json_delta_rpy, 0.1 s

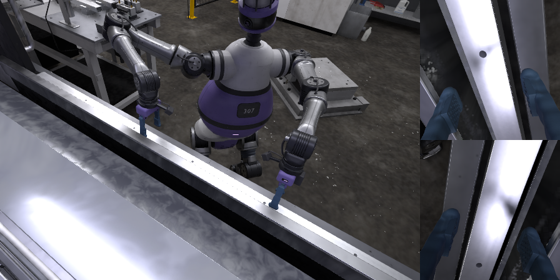R 271 -465 971, 4 -4 -100, 71 -71 6, 66. L 650 -83 975, 22 -12 -97, -69 69 -24, 66. Camera 960 -444 1633, -65 22 -73, 23 97 9

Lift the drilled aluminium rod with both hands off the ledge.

{"right": {"position": {"x": 1.8, "y": -0.4, "z": -11.8}, "rotation": {"roll": 0.2, "pitch": 0.0, "yaw": -0.3}}, "left": {"position": {"x": 1.7, "y": -1.6, "z": -11.3}, "rotation": {"roll": 0.2, "pitch": -0.3, "yaw": -0.2}}}
